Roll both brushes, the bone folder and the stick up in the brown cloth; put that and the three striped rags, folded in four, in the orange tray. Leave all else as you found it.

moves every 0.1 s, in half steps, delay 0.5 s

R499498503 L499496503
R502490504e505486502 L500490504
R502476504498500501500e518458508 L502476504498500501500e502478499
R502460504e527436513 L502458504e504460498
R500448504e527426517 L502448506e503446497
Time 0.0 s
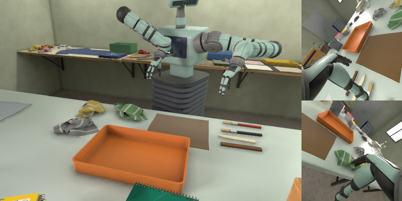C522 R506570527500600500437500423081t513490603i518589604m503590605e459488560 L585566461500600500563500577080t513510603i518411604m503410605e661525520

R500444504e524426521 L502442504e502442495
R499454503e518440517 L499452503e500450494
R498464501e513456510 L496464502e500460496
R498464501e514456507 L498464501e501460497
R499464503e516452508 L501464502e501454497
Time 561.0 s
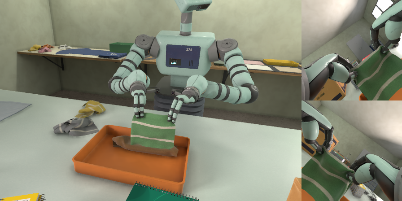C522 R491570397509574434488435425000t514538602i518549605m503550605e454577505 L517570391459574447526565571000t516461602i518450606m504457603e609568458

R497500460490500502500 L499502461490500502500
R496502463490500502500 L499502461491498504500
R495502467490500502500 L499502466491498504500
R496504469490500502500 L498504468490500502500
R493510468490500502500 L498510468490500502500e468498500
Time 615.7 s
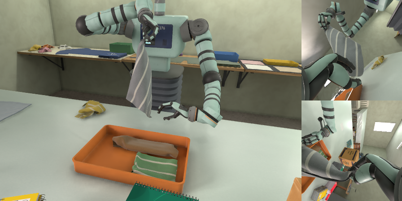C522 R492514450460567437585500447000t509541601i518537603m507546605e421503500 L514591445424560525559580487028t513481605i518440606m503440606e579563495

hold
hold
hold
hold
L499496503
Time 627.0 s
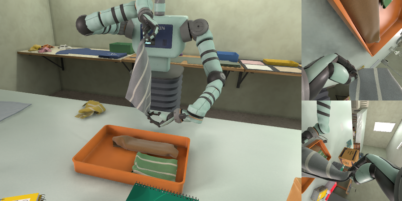C522 R492513450460567437585500447000t509541601i518537603m507546605e421503500 L499592447410462522536407490000t513465603i518454605m504454604e585563496

Lt502483493i499511495m500506497
Lt504473485i498518490m500509495
Lt505469481i498521488m501511494
hold
Lt504472483
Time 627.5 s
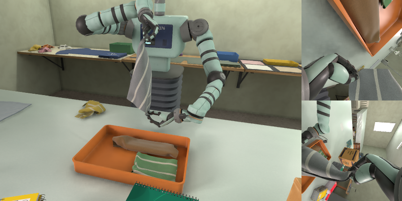C522 R492513450460567437585500447000t509541601i518537603m507546605e421503500 L499592447410462522536407490000t513467604i518455605m504454605e585563496

hold
hold
hold
hold
hold
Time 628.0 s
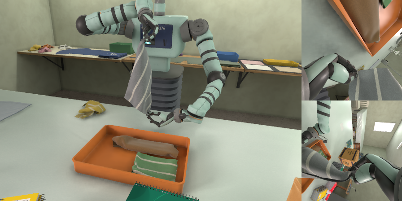C522 R492513450460567437585500447000t509541601i518537603m507546605e421503500 L498592447410462522536407490000t514463602i518457604m507456604e585563496

hold
hold
hold
hold
hold
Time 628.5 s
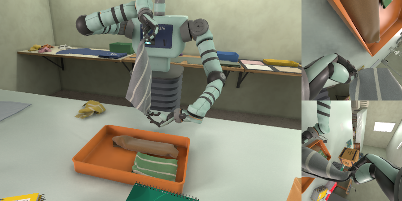C522 R492513450460567437585500447000t509541601i518537603m507546605e421503500 L499592447410462522536407490000t514462602i518457604m507456604e585563496

hold
hold
hold
hold
R495496504 L501494502494498500500
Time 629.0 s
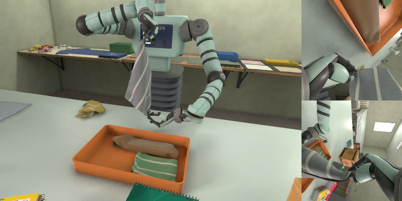C522 R492513450460567437585500447000t509541601i518537603m507546605e421503500 L499592447410462522536407490000t514462602i518457604m507456604e585563496

R493496505502502499500 L505492502488496498500
R492498506503504497500 L508492503484494498500
R489498505503504497500 L508492503482492499500
R485498506503506497500 L510490503480492499500
R483498507503506497500 L510488503476492499500
R484498509505506496500 L510484503473492498500
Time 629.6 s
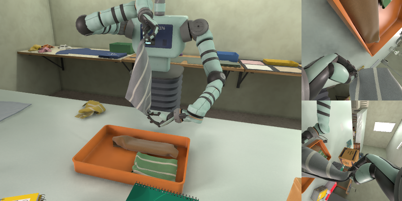C522 R492513450460567437585500447000t509541601i518537603m507546605e420503500 L499592447410463523536407492000t514463602i518457604m507456604e585563497

R482500509505508496500 L512484502473492498500
R482500508505508496500 L514482503471492499500
R480500508507508495500 L514482503469492498500
R478500509508510492500 L514482503469490498500
R478500509508510492500 L515478505467490498500
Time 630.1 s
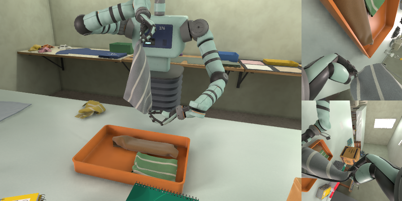C522 R489514451460570441582499443000t509541601i518537603m507546605e418502501 L501590447408468523535407512000t513462602i518457604m507456604e591564501

R478502509508510492500 L515478505466492497500i498521488
R478502509508510492500 L515478505466494497500
R476502510508510492500e487504510 L515476505469494498500
R476502510508512492500e486508508 L517476504469494498500
R478502509510512492500e486502508 L517476504468496496500
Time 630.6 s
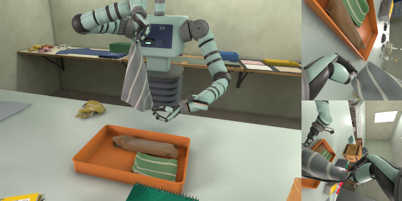C522 R484515453459575448577499437000t509540601i517537603m507546605e415501503 L505587447405477522530414540000t513462602i518457604m507456604e597566508

R478504509510512492500 L517476504470498495500m497511494
R478502509508512492500 L514472503472500494500i498521488
R478504509510512492500 L515474505472500496500
R478504509509512490500 L515474505474502495500
R478504509509512490500 L515472505477502492500
